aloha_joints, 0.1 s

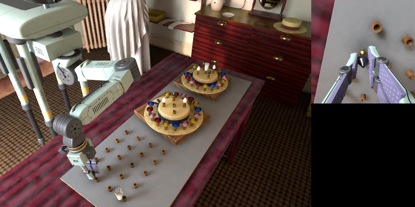R joints -12 107 91 101 -97 -90 -111, 656 -303 866, 15 7 -99, -39 92 0, 17. Torso joints 601. Base. Camera 1152 -604 1639, -44 64 -63, 82 57 1
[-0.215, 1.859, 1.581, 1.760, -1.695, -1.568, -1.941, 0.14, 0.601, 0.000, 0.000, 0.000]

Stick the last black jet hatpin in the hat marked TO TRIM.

[-0.220, 1.871, 1.561, 1.755, -1.710, -1.585, -1.933, 0.10, 0.601, 0.000, 0.000, 0.000]
